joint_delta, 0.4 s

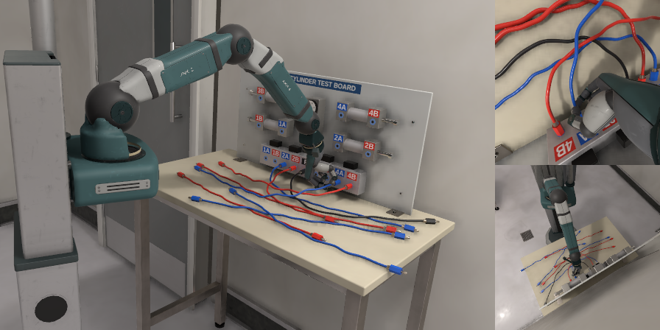R joints -11 60 75 21 -124, 751 91 894, 72 -38 -58, -27 63 -73, 0, tips 18 36 106, 19 52 108, 6 45 63. Torso joints 704. Base. Camera -116 -1030 1396, 42 85 -31, 90 -43 5

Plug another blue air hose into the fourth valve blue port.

R502499502501498501t503523485i505478481m500500500
